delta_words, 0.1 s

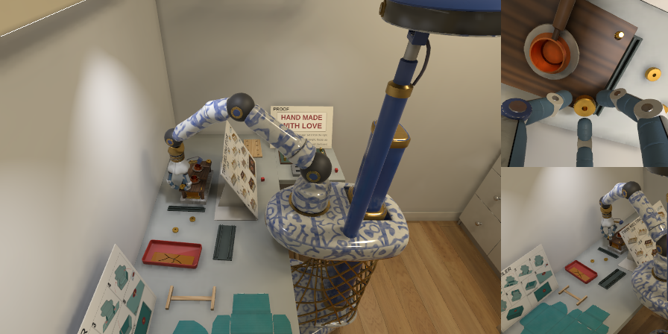R -291 890 989, 0 100 0, -17 0 -98, 33, tips 0 -25 146, 21 12 147, -21 12 146. Base. Camera 993, 1 62 78, 100 -1 0

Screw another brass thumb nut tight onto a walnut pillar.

R right 0 ccw 27 open 1t500500500i500500500m500500500 B500500500
